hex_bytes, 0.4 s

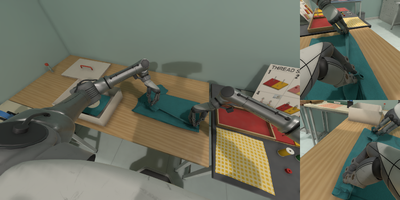R 261 610 296, -15 88 -46, -95 0 31, 0, tips 17 44 135, 24 51 135, 9 57 136, -11 51 132. L 7 599 440, -17 85 -50, -95 0 31, 0, tips 17 -44 136, 26 -58 136, 6 -57 136, -11 -51 131. Base. Head 18 52. Camera 654, 0 79 61, 100 0 0

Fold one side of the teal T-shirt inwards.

88C8077B67F68607FDFFF8008008008008008008008008008008008008F6805760800800800FFF800800800800800800800800800800800800800800800800800
